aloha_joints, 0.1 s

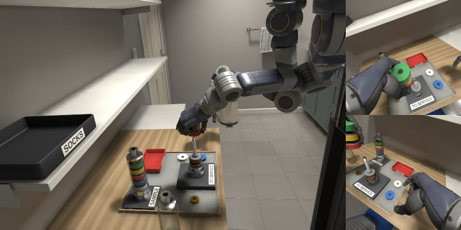R joints 33 -4 0 105 41 -86 -31, 385 -226 173, -8 42 -91, 99 17 0, 44, tips 15 7 125, 16 87 126, 6 44 74, -10 40 66, -21 39 60. L joints -96 55 106 115 -17 -66 -22, 419 5 246, 1 -38 -93, -100 -1 0, 41, tips 15 -18 124, 24 -73 126, 6 -74 125, -10 -43 56, -22 -42 51. Torso joints 755. Base. Camera 346 735 632, 18 -90 -40, -98 -15 -10
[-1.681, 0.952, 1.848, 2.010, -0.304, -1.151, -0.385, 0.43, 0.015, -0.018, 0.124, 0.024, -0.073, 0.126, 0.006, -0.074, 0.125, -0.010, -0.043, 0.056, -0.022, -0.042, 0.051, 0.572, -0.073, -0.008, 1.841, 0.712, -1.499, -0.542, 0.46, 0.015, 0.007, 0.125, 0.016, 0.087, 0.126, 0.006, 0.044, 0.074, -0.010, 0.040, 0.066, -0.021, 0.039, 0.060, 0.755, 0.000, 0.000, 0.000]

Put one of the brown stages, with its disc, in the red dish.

[-1.645, 0.870, 1.913, 2.072, -0.176, -1.252, -0.462, 0.27, 0.017, -0.041, 0.119, 0.022, -0.062, 0.123, 0.006, -0.061, 0.121, -0.010, -0.043, 0.055, -0.021, -0.041, 0.051, 0.490, -0.147, -0.105, 1.872, 0.640, -1.319, -0.395, 0.46, 0.015, 0.007, 0.125, 0.016, 0.087, 0.126, 0.007, 0.044, 0.074, -0.010, 0.040, 0.066, -0.021, 0.039, 0.059, 0.755, 0.000, 0.000, 0.000]
